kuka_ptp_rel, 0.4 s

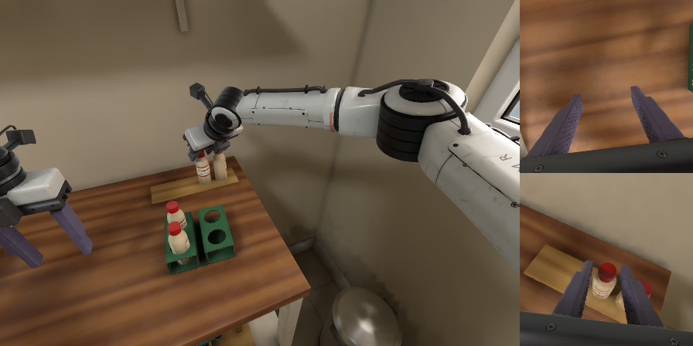R joints 95 14 -106 61 79 -42 33, 740 -37 978, 63 27 -73, 39 -92 0, 40. L joints 103 45 -102 92 -81 87 -133, 501 246 968, 0 0 -100, 2 -100 0, 71. Torso joints 370. Base. Camera 152 -26 1351, 75 -24 -62, -31 -95 0

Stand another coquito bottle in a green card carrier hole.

R: PTP_REL {A1 -0.18, A2 -0.01, A3 -0.04, A4 -0.05, A5 -0.14, A6 0.15, A7 0.04}
R: GRIP(0.0)
L: GRIP(70.1)
